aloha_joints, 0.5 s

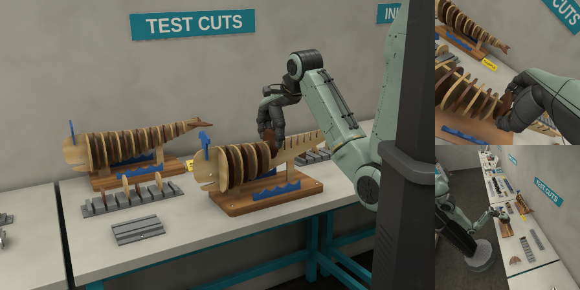R joints -26 2 134 -4 -95 4, 487 206 976, 7 2 -100, 94 34 7, 56, tips 20 17 149, 28 99 150, 5 85 148, -16 87 146. Torso joints 669. Base. Camera -574 341 1307, 95 2 -31, 1 -100 -5
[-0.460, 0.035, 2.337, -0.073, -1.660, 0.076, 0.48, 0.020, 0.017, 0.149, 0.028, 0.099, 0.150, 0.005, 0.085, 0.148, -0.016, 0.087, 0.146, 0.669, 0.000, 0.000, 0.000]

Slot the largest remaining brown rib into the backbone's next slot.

[-0.459, -0.017, 2.294, -0.071, -1.563, 0.083, 0.36, 0.024, 0.042, 0.145, 0.027, 0.076, 0.147, 0.005, 0.086, 0.148, -0.016, 0.088, 0.146, 0.669, 0.000, 0.000, 0.000]
